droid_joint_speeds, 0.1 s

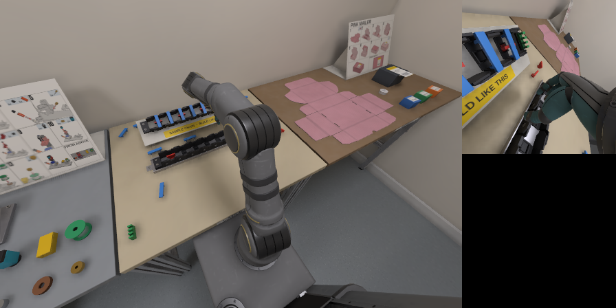R joints 9 22 11 85 -42 79 103, 505 -104 916, -1 1 -100, -1 -100 -1, 28, tips 13 11 104, 13 67 105, 5 37 62. Torso joints 410. Base. Head -27 52. Camera 7 124 1375, 55 -29 -78, -46 -89 0

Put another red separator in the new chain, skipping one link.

[0.29, 0.31, -0.19, -0.43, 0.02, -0.18, -0.36, 0.65, 0.000, 0.000, 0.000, 0.000, 0.000, 0.000, 0.000, 0.000, 0.000, 0.000, 0.000, 0.000, 0.00, 0.00, 0.00]
